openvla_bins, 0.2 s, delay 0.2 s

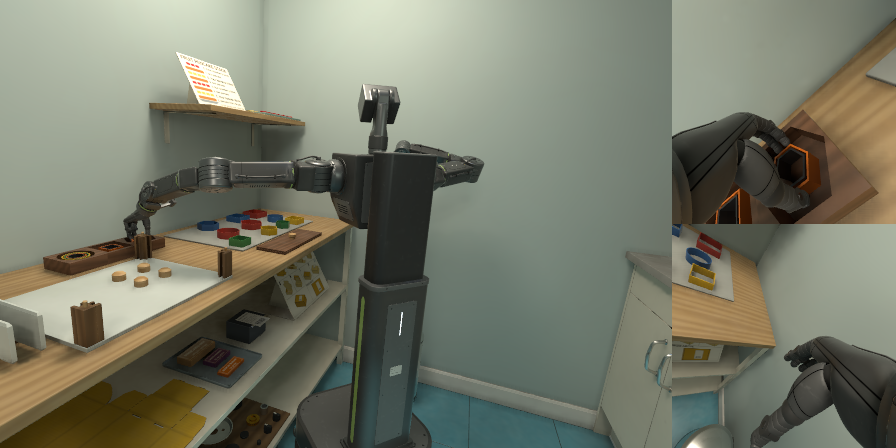R 227 -172 1677, -6 98 21, -45 -22 87, 81, tips 13 -10 103, 18 89 104, 3 90 105, -11 90 102, -24 88 86. L -700 50 1272, -7 97 21, 93 14 -33, 54, tips 11 -3 104, 20 -70 105, 5 -69 105, -9 -35 48, -18 -34 43. Base. Camera 406, 6 -97 -22

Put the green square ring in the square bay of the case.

128 128 128 128 128 128 255 128 128 128 128 128 128 128 128 128 128 128 128 128 128 128 136 121 128 127 137 130 227 128 128 128 128 128 128 128 128 128 128 128 128 128 128 128 128 128 128
